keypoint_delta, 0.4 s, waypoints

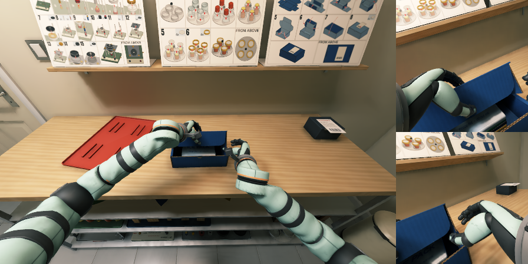R 122 402 397, -50 49 71, 77 -10 62, 33, tips 13 17 104, 17 63 105, 4 61 105. L 3 389 442, 49 84 21, 3 23 -97, 49, tips 12 -9 104, 18 -70 105, 4 -71 106. Base. Head 0 33. Camera 525, 0 64 77, 100 0 0

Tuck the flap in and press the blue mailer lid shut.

R554472494504499503497500498t500501500i500499500m500500500 L501528470499494557500481521t498496500i500500500m499505499 B500500501 E501500
